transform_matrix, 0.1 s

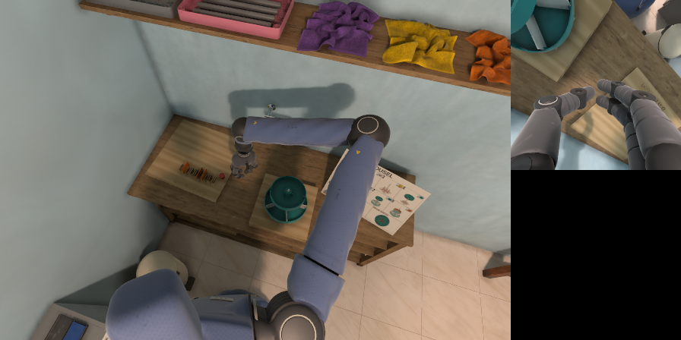R 722 -160 227, 1 4 -100, -20 98 4, 1, tips 0 -13 175, 15 11 177, -15 11 177. Base. Camera 108 -148 1371, 48 -5 -88, -11 -99 0
matrix: -0.980 -0.200 0.006 0.722 -0.200 0.979 0.040 -0.160 -0.014 0.038 -0.999 0.227; gripper: 0.001; thumb: 0.000 -0.013 0.175; index: 0.015 0.011 0.177; middle: -0.015 0.011 0.177
base: 0.000 0.000 0.000

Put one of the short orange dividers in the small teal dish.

matrix: -0.993 -0.119 0.013 0.747 -0.118 0.992 0.048 -0.113 -0.019 0.046 -0.999 0.206; gripper: 0.007; thumb: 0.000 -0.016 0.177; index: 0.015 0.014 0.178; middle: -0.015 0.013 0.178
